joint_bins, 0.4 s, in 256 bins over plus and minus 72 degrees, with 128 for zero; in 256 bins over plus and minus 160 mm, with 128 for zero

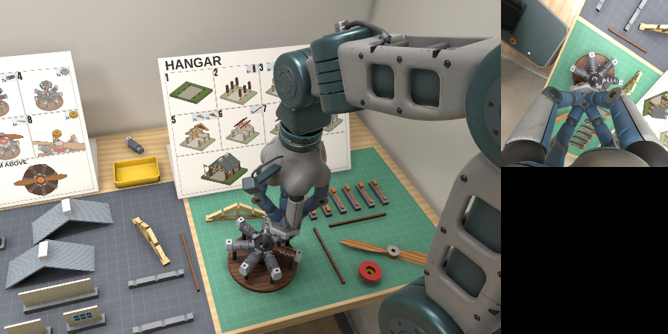R joints 6 -29 -2 125 0 57 28, 491 102 161, 1 0 -100, 100 -8 1, 13, tips 0 -16 157, 16 0 158, 0 15 157, -15 0 158. Torso joints 574. Base. Camera 48 234 688, 72 -11 -68, -10 -99 5

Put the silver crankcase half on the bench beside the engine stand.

144 123 130 154 128 100 96 0 128 128 128 128 128 128 128 128 128 128 128 128 128 128 128 128
